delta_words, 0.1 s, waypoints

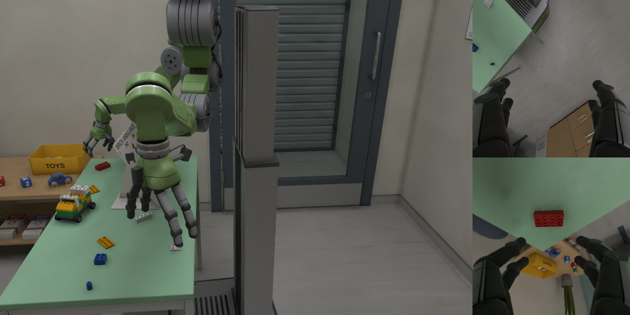R -649 692 1700, -33 90 27, -62 1 -79, 79, tips 18 -47 147, 18 48 146, -18 48 147, -18 -47 146. L -152 428 667, 0 100 0, 76 0 -65, 126, tips 18 74 147, 18 -74 147, -18 -74 147, -18 74 147. Base. Camera 1507, 0 40 92, 100 0 0

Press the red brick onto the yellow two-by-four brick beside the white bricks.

R down 2 away 4 tipaway 0 open 1t500500500i500501500m500500500r500500500 L up 2 away 4 tipaway 0 B500501499
